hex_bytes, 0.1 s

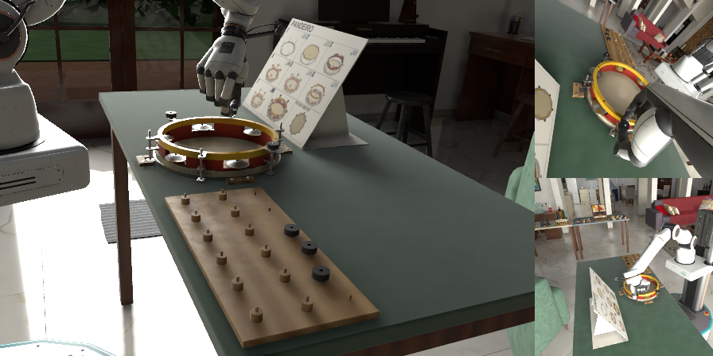R -71 371 1301, 1 100 -1, -25 -1 -97, 7, tips 24 46 154, 25 85 156, 9 64 89, -14 60 80, -31 59 73. Base. Camera 426, 2 38 92, 100 -6 0

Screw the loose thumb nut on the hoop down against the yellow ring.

7FC7F58008027F7A8AFFF800800800800800800800800800800800800800800800800800800
